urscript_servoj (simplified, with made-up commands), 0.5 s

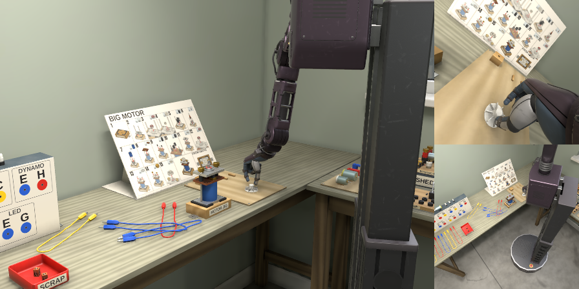R joints 24 62 -108 73 -26 -40 161, 251 -463 42, 0 0 -100, 76 -65 0, 15, tips 13 20 105, 13 59 105, 6 36 62, -9 34 55, -18 33 50. Torso joints 925. Base. Camera 84 1118 599, 17 -95 -26, -98 -18 0
servoj([0.4274, 1.0883, -1.8811, 1.2765, -0.4522, -0.6894, 2.8137])
rq_move(208)
set_thumb([0.013, 0.020, 0.105])
set_index([0.013, 0.059, 0.105])
set_middle([0.006, 0.036, 0.062])
set_ring([-0.009, 0.034, 0.055])
set_little([-0.018, 0.033, 0.050])
set_torso([0.925])
set_base([0.000, 0.000, 0.0000])

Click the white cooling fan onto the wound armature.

servoj([0.3416, 1.0336, -1.7724, 1.1745, -0.4832, -0.6460, 2.8105])
rq_move(251)
set_thumb([0.013, 0.030, 0.105])
set_index([0.013, 0.050, 0.106])
set_middle([0.006, 0.037, 0.062])
set_torso([0.926])
set_base([0.000, 0.000, 0.0001])
